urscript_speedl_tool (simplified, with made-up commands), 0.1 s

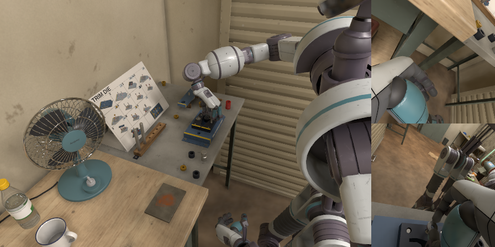R 100 759 994, 1 100 -2, 64 -2 -76, 6, tips 24 38 133, 27 74 135, 9 56 79. L 167 917 546, 47 39 79, 84 -49 -25, 40, tips 21 -27 153, 30 -88 155, 6 -88 154. Base. Camera 1695, -2 62 78, 100 4 0

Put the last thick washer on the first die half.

right: speedl(in_tool([0.000, 0.000, 0.000, 0.00, 0.00, 0.00]), a=5)
right: rq_move(249)
right: set_thumb([0.000, 0.000, 0.000])
right: set_index([0.000, 0.000, 0.000])
right: set_middle([0.000, -0.002, 0.013])
left: speedl(in_tool([0.000, 0.000, 0.000, 0.00, 0.00, 0.00]), a=5)
left: rq_move(168)
left: set_thumb([0.000, 0.000, 0.000])
left: set_index([0.000, 0.000, 0.000])
left: set_middle([0.000, 0.000, 0.000])
set_base([0.000, 0.000, 0.00])
